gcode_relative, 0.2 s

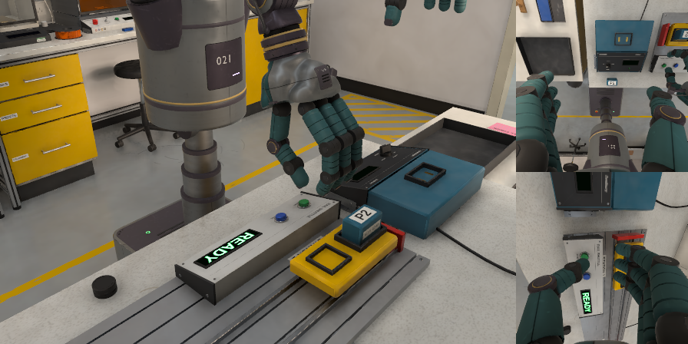R 762 -303 125, 35 0 -94, 94 0 35, 56, tips 0 -43 231, 37 41 235, 0 41 235, -37 41 235. L 751 55 396, 0 0 -100, 0 -100 0, 202, tips 0 120 232, 37 -117 234, 0 -117 234, -37 -117 234. Camera 1235 -946 558, -62 63 -47, 72 70 -1

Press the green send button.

T1 G91 G1 X1.4 Y-0.4 Z-6.7 A0.0 B-0.3 C0.0 S55.7
T2 G91 G1 X0.7 Y-0.1 Z-0.3
